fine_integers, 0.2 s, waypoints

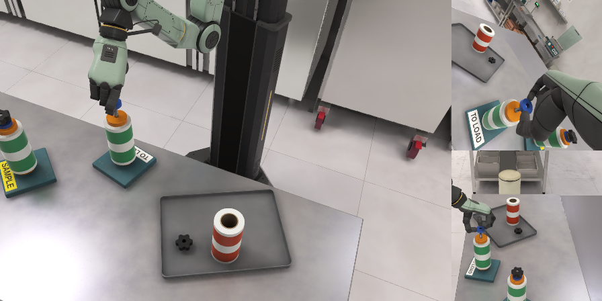R 550 23 235, 13 -13 -98, 80 60 3, 17, tips 22 31 129, 23 80 131, 8 54 78, -14 51 69. Camera 1019 675 917, -57 -37 -73, -60 80 7
55002,2287,23466,13378,26509,-832,1668,2217,3113,12885,2296,8015,13053,781,5368,7824,-1396,5053,6930

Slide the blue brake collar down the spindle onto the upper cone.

55119,2352,21830,13583,26413,-768,1274,2280,3318,12779,2390,7639,12976,780,5370,7815,-1394,5056,6922
